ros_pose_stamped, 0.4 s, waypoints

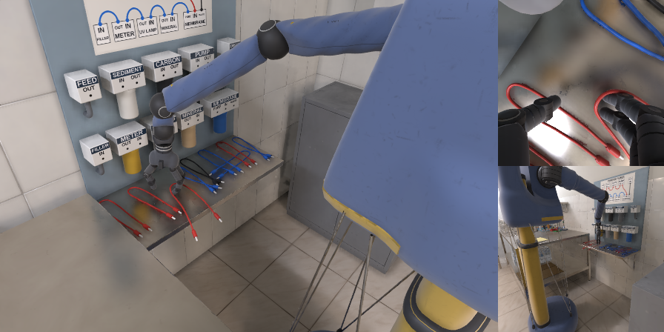R 846 178 794, 6 6 -100, -72 -69 -9, 66, tips 0 -45 177, 15 44 178, -15 43 178. Base. Camera -124 678 1644, 58 -58 -57, -69 -73 4
pose: {position: {x: 0.8463, y: 0.1781, z: 0.7936}, orientation: {x: -0.918, y: 0.394, z: -0.017, w: 0.039}}
gripper: {position: 0.0656}
thumb: {thumb_x: 0.0000, thumb_y: -0.0446, thumb_z: 0.1770}
index: {index_x: 0.0152, index_y: 0.0439, index_z: 0.1780}
middle: {middle_x: -0.0152, middle_y: 0.0431, middle_z: 0.1780}
base: {forward: 0.0000, left: 0.0000, turn_left: 0.000}

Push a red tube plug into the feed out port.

pose: {position: {x: 0.8345, y: 0.1882, z: 0.7941}, orientation: {x: -0.958, y: 0.282, z: -0.012, w: 0.041}}
gripper: {position: 0.0657}
thumb: {thumb_x: 0.0000, thumb_y: -0.0445, thumb_z: 0.1770}
index: {index_x: 0.0152, index_y: 0.0443, index_z: 0.1781}
middle: {middle_x: -0.0152, middle_y: 0.0441, middle_z: 0.1780}
